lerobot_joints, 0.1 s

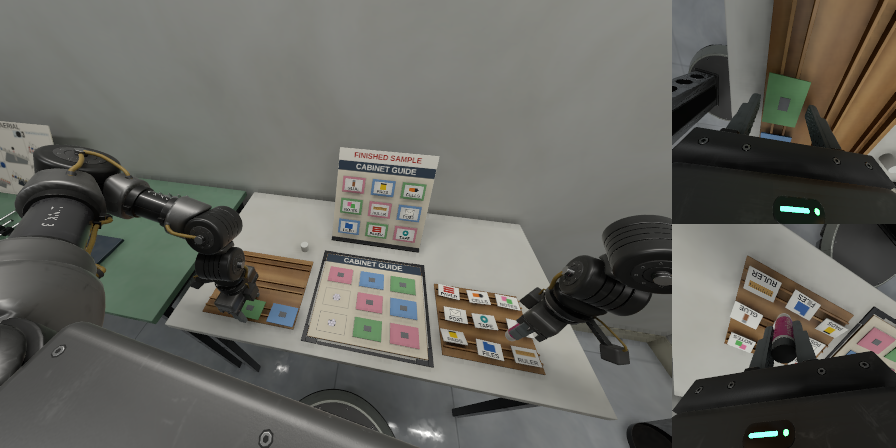R joints 103 50 -119 127 -70 -4 118, 409 -330 105, 0 0 -100, -71 71 0, 25. L joints 87 53 -121 137 -67 -24 83, 312 326 26, -1 0 -100, 100 6 -1, 63. Torso joints 747. Base. Head 16 47. Camera 127 22 638, 66 19 -73, 28 -96 0
{"right_j1.pos": 103.4, "right_j2.pos": 50.1, "right_j3.pos": -119.5, "right_j4.pos": 126.7, "right_j5.pos": -69.6, "right_j6.pos": -4.2, "right_j7.pos": 118.5, "right_grip.pos": 23, "left_j1.pos": 86.9, "left_j2.pos": 53.0, "left_j3.pos": -120.5, "left_j4.pos": 137.2, "left_j5.pos": -67.4, "left_j6.pos": -24.3, "left_j7.pos": 83.2, "left_grip.pos": 58, "t1.pos": 747.2, "forward.pos": 0.0, "left.pos": 0.0, "turn_left.pos": 0.0, "pan.pos": 16.1, "tilt.pos": 46.9}

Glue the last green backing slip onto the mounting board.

{"right_j1.pos": 103.4, "right_j2.pos": 50.2, "right_j3.pos": -119.5, "right_j4.pos": 126.7, "right_j5.pos": -69.6, "right_j6.pos": -4.2, "right_j7.pos": 118.5, "right_grip.pos": 0, "left_j1.pos": 85.9, "left_j2.pos": 53.0, "left_j3.pos": -120.6, "left_j4.pos": 136.9, "left_j5.pos": -67.1, "left_j6.pos": -25.5, "left_j7.pos": 82.7, "left_grip.pos": 58, "t1.pos": 747.3, "forward.pos": 0.0, "left.pos": 0.0, "turn_left.pos": 0.0, "pan.pos": 16.1, "tilt.pos": 46.9}
